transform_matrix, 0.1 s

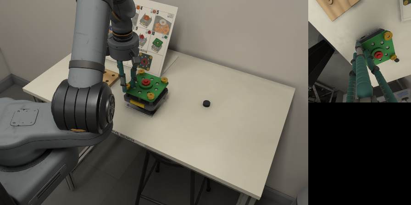R 502 21 110, 0 0 -100, 98 22 0, 31. Base. Camera -147 -461 781, 63 36 -69, 49 -87 0
matrix: -0.219 0.976 -0.001 0.502 0.976 0.219 0.001 0.021 0.001 -0.001 -1.000 0.110; gripper: 0.031
base: 0.000 0.000 0.000

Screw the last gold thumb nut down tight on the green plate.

matrix: -0.665 0.747 -0.002 0.502 0.747 0.665 0.000 0.021 0.001 -0.001 -1.000 0.109
